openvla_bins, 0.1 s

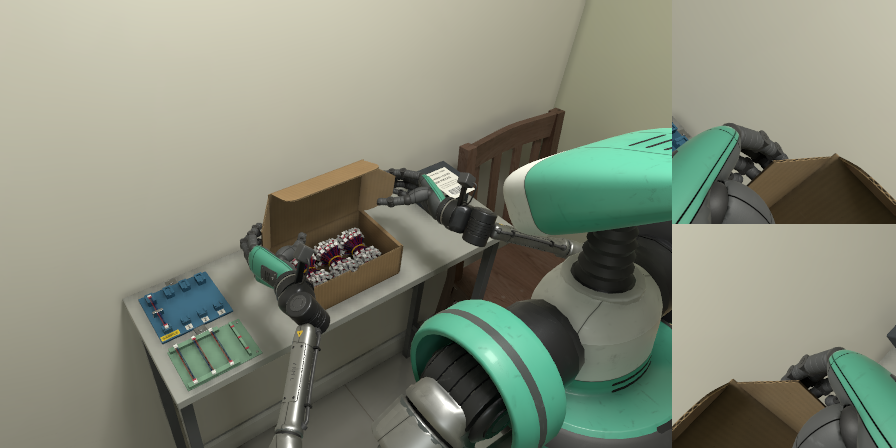R 108 -76 1206, -98 -1 21, 17 -66 74, 77, tips 15 3 125, 21 95 126, 4 96 125, -12 97 122, -27 93 108. L -108 20 1086, 20 -51 84, 98 16 -13, 73, tips 15 -5 125, 21 -92 126, 4 -94 125, -13 -91 122, -28 -91 108. Base. Camera 1731, 2 -76 -65

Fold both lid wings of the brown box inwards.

136 120 139 127 129 115 185 128 130 128 128 127 128 128 127 128 128 128 128 128 127 128 113 130 126 118 132 134 176 128 126 128 128 129 128 128 129 128 128 129 128 128 129 129 128 128 128
